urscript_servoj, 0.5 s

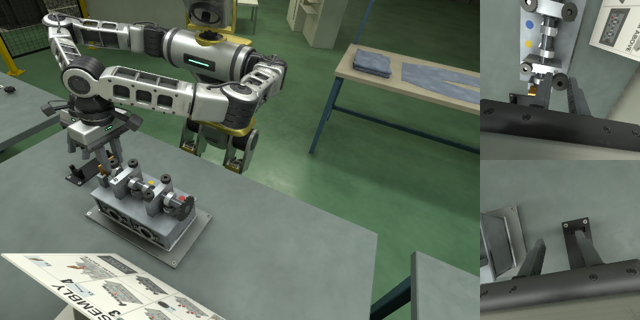R joints 101 57 -110 122 -115 67 70, 457 -221 123, 42 0 -91, 0 -100 0, 49. L joints 97 8 -81 66 -88 101 147, 513 15 244, 3 0 -100, 100 -3 3, 24. Torso joints 415. Base. Camera 788 447 681, -68 -27 -68, -44 89 9
servoj([1.7607, 1.0006, -1.9263, 2.1213, -2.0059, 1.1769, 1.2292]) # right
rq_move(141) # right
servoj([1.7012, 0.1445, -1.4104, 1.1533, -1.5443, 1.7710, 2.5571]) # left
rq_move(198) # left
set_torso([0.415])
set_base([0.000, 0.000, 0.0000])

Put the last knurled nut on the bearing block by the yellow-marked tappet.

servoj([1.7602, 1.0010, -1.9263, 2.1212, -2.0060, 1.1754, 1.2288]) # right
servoj([1.6280, 0.1031, -1.4590, 1.1308, -1.5617, 1.7005, 2.5952]) # left
rq_move(255) # left
set_base([0.000, 0.000, -0.0001])
